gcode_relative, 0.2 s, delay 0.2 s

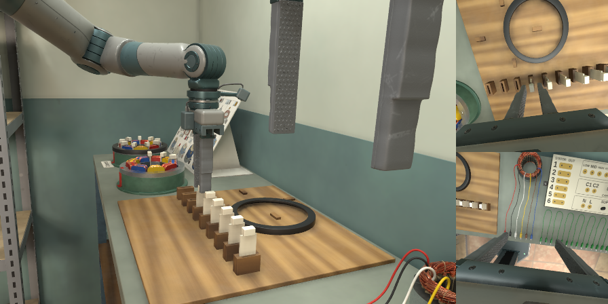R 467 -234 286, 0 0 -100, 0 -100 0, 128. L 525 262 90, 0 0 -100, -1 -100 0, 30. Base. Camera 286 -477 331, 36 91 -21, 93 -37 3

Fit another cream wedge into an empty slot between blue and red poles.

T2 G91 G1 X0.0 Y-0.7 Z1.2 A0.0 B0.0 C0.0 S0.1
